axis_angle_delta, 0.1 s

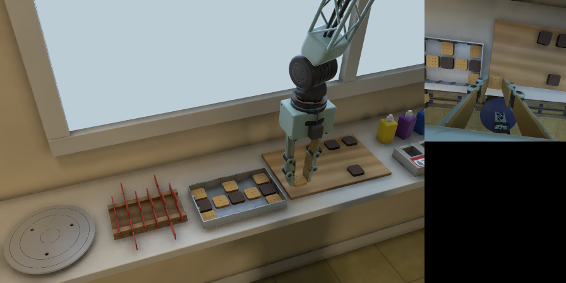R 625 131 81, 1 -2 -100, -3 -100 2, 41. Camera -145 655 873, 76 -26 -60, -33 -94 -1

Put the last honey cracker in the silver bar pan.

position: -0.3 5.2 0.0; rotation: 0.90 0.13 0.42 1.1; gripper: 3.9
